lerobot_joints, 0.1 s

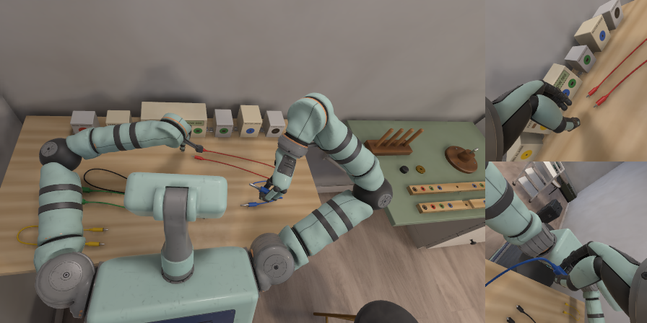R joints 150 94 -68 114 -49 131 51, 275 -207 1106, 8 24 -97, -94 33 0, 9, tips 13 28 104, 18 50 105, 4 50 105. L joints 115 40 -58 105 104 -116 108, 558 -31 913, -1 1 -100, -96 28 1, 26, tips 13 -20 105, 18 -59 105, 4 -58 105. Torso joints 67. Base. Camera 3 -2 1653, 53 -24 -81, -15 -97 19
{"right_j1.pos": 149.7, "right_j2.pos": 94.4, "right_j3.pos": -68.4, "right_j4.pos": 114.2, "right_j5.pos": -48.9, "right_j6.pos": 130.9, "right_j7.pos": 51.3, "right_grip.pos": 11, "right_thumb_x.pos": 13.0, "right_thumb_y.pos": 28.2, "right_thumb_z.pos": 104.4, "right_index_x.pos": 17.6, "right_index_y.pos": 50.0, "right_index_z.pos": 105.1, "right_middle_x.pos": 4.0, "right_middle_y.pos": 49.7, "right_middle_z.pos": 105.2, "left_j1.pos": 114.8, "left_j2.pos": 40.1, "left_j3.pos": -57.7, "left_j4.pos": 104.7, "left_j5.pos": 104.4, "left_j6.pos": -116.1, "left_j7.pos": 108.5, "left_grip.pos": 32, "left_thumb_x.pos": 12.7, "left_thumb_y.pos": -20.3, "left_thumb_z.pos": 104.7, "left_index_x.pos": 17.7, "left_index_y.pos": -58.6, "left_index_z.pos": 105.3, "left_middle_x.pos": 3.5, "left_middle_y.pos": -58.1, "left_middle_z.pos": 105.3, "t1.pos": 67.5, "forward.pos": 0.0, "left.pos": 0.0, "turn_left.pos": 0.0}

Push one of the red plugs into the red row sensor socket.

{"right_j1.pos": 149.7, "right_j2.pos": 94.4, "right_j3.pos": -68.4, "right_j4.pos": 114.3, "right_j5.pos": -48.8, "right_j6.pos": 130.8, "right_j7.pos": 51.3, "right_grip.pos": 0, "right_thumb_x.pos": 16.0, "right_thumb_y.pos": 50.2, "right_thumb_z.pos": 95.4, "right_index_x.pos": 16.9, "right_index_y.pos": 36.5, "right_index_z.pos": 99.4, "right_middle_x.pos": 4.1, "right_middle_y.pos": 41.0, "right_middle_z.pos": 101.3, "left_j1.pos": 113.4, "left_j2.pos": 33.7, "left_j3.pos": -58.6, "left_j4.pos": 99.1, "left_j5.pos": 98.3, "left_j6.pos": -113.3, "left_j7.pos": 104.8, "left_grip.pos": 31, "left_thumb_x.pos": 12.8, "left_thumb_y.pos": -20.3, "left_thumb_z.pos": 104.7, "left_index_x.pos": 17.7, "left_index_y.pos": -58.0, "left_index_z.pos": 105.6, "left_middle_x.pos": 3.5, "left_middle_y.pos": -58.3, "left_middle_z.pos": 105.4, "t1.pos": 67.5, "forward.pos": 0.1, "left.pos": -0.1, "turn_left.pos": 0.0}
